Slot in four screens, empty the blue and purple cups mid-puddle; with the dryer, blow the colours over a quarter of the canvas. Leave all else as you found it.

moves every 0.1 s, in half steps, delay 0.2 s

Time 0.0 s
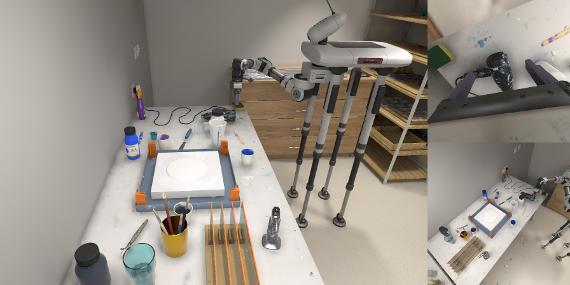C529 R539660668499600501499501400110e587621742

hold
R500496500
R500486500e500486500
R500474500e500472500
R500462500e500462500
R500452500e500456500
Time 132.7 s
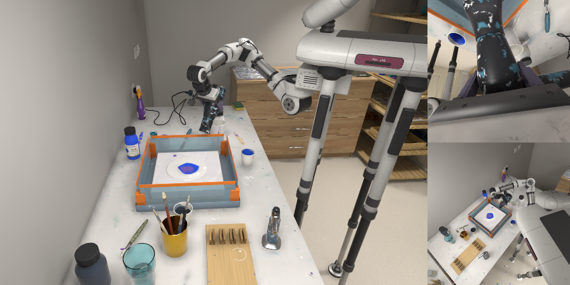C529 R503625555530582548415499553079e540566598

hold
hold
R496506495
R491518486
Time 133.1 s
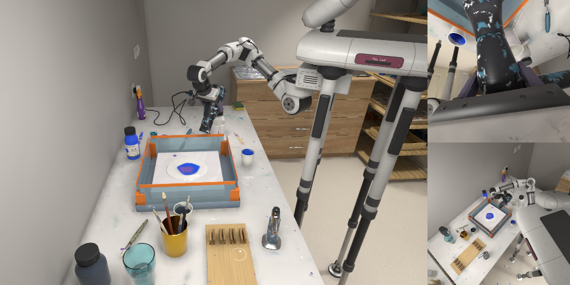C529 R503625555530583548415500553079e540566598

R485538476
R478554467
R475562461
R474564459
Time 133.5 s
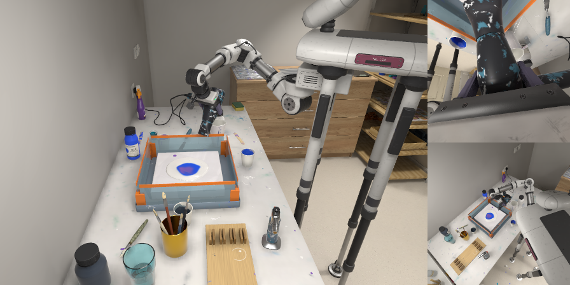C529 R501631551530583548415500553079e534570595

R475564461
R478560464
R484544472
R490526482
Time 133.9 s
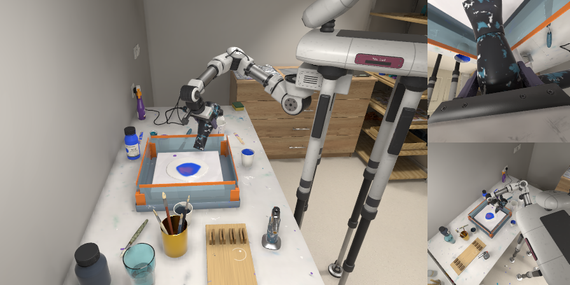C529 R495645543530582548415500553079e524579588

R499510486
R506500485
R510496484
R509496485
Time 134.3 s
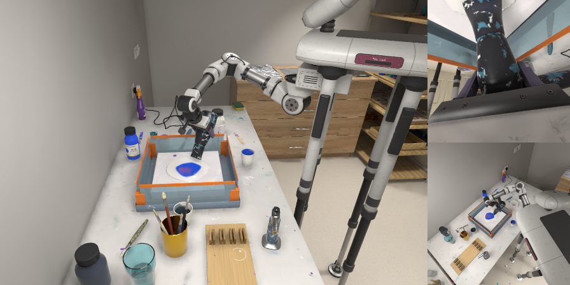C529 R494651538530583548415500553079e522582585

R506496485
R503498482
R502498480500502500500
R499498480
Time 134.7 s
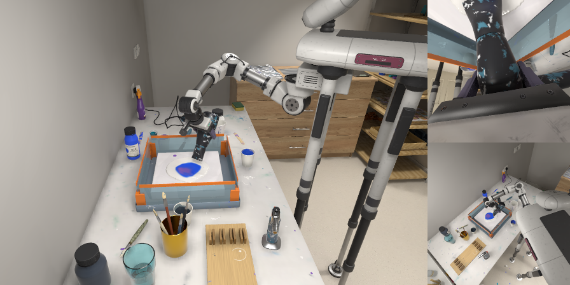C529 R495651535530583548415499553079e521582583

R495496478
R492498475
R491498476501502502500
R488498479
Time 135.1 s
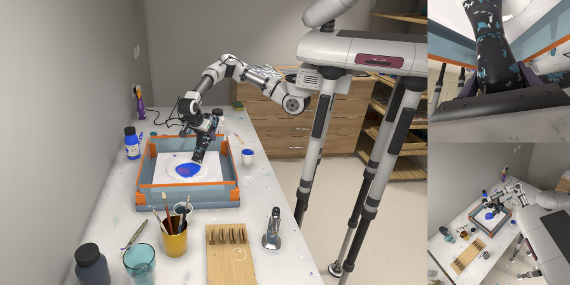C529 R495651531530583547416500554079e519582580

R486496483500502500500
R489496486500502500500
R491498495
R493498501501502502500
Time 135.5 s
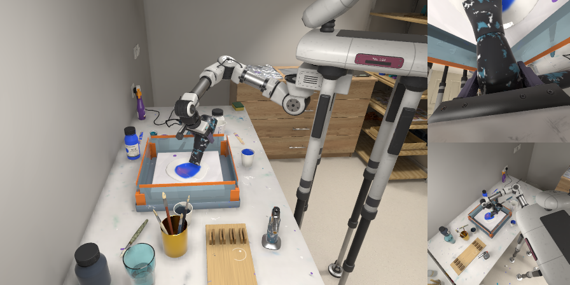C529 R492651526531583547417500556079e517583576

R498498510
R501496517500502500500
R504496527500504500500
R508496532
